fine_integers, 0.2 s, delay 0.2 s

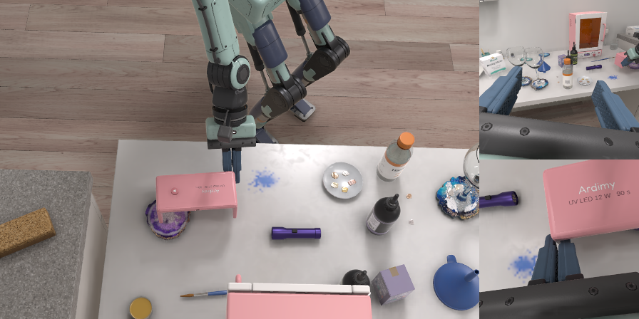R 276 -539 69, 46 -40 -79, -66 -75 0, 7. L 293 72 288, 57 -82 -7, -81 -54 -24, 94. Camera 625 -936 1199, -29 34 -89, 72 69 4
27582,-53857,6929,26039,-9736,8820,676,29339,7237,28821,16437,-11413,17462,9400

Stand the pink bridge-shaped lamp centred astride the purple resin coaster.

24543,-59207,4888,25965,-9716,8827,8,29334,7240,28822,16440,-11412,17464,9400
